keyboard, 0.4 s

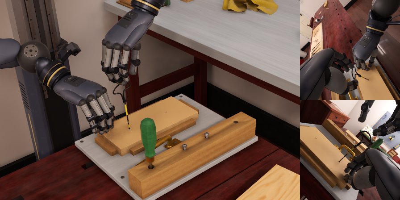R -137 580 880, 33 92 -21, 77 -39 -50, 1, tips 15 39 124, 21 56 125, 4 56 125, -12 57 121, -28 58 110. L -83 458 890, 1 100 0, 78 -1 63, 29, tips 15 -25 124, 21 -69 125, 4 -69 126, -13 -70 122, -27 -71 109. Base. Camera 617, -3 51 86, 100 6 0

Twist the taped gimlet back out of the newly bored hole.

R> z14 thumb 1 1 0 L> d6 s5 e45
